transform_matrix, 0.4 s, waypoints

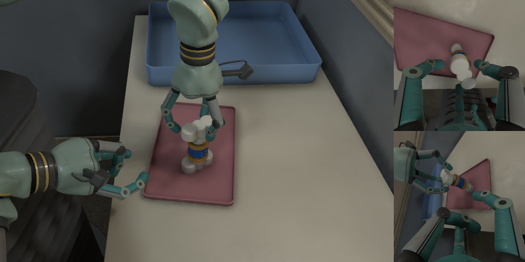R 395 71 131, 64 64 -42, -29 -30 -91, 51, tips 0 28 102, 31 18 147, -31 18 147. L 490 182 124, 3 -9 -100, 73 -67 8, 64, tips 0 40 146, 35 -20 146, -35 -20 147. Camera 553 -290 594, -9 69 -72, 99 16 3
right matrix: 0.710 -0.295 0.639 0.395 -0.704 -0.305 0.642 0.071 0.006 -0.906 -0.424 0.131; gripper: 0.051; thumb: 0.000 0.028 0.102; index: 0.031 0.018 0.147; middle: -0.031 0.018 0.147
left matrix: 0.678 0.735 0.032 0.490 0.734 -0.673 -0.087 0.182 -0.042 0.082 -0.996 0.124; gripper: 0.064; thumb: 0.000 0.040 0.146; index: 0.035 -0.020 0.146; middle: -0.035 -0.020 0.147

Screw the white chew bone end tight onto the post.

right thumb: 0.000 0.029 0.102; index: 0.032 0.018 0.147; middle: -0.031 0.017 0.147
left matrix: 0.679 0.727 0.104 0.476 0.734 -0.673 -0.090 0.182 0.005 0.137 -0.991 0.182; thumb: 0.000 0.041 0.146
